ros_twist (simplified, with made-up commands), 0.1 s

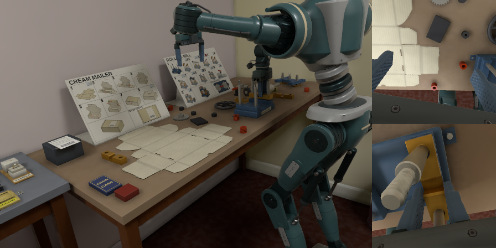R 352 -29 80, 0 1 -100, 20 -98 -1, 28. L 449 319 291, 0 0 -100, 0 -100 0, 110. Base. Camera -609 1066 471, 79 -51 -34, -57 -81 -10

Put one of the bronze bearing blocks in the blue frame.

right_twist: {linear: {x: 0.002, y: -0.003, z: -0.019}, angular: {x: 0.00, y: 0.00, z: 0.00}}
right_gripper: {position: 0.000}
left_twist: {linear: {x: 0.000, y: 0.000, z: 0.000}, angular: {x: 0.00, y: 0.00, z: 0.00}}
left_gripper: {position: 0.110}
cmd_vel: {linear: {x: 0.000, y: 0.000}, angular: {z: 0.00}}
